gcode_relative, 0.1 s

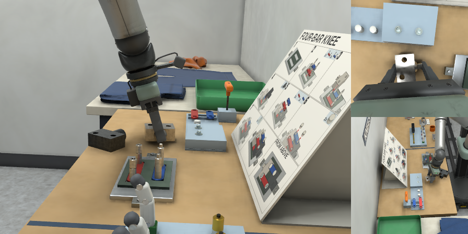R 411 -409 24, 5 -28 -96, -99 -17 0, 65. Camera -444 -470 282, 97 3 -25, 4 -100 4

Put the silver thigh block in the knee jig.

G91 G1 X-4.6 Y-0.3 Z6.8 A-0.4 B-0.1 C-4.4 S54.6
